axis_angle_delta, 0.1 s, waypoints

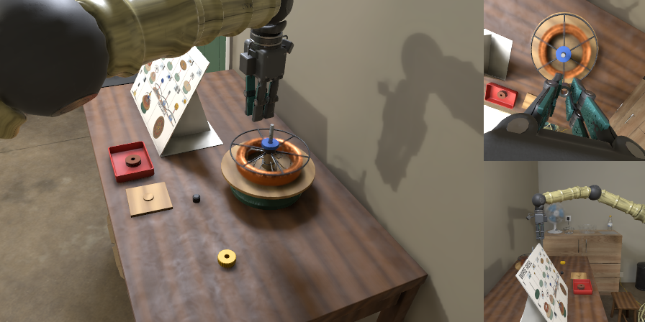R 962 -313 253, 0 1 -100, -28 -96 -1, 17. Camera 360 -819 697, 59 54 -60, 70 -72 4

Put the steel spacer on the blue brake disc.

position: 3.6 0.5 -0.4; rotation: -0.27 -0.35 0.90 2.2; gripper: 1.0
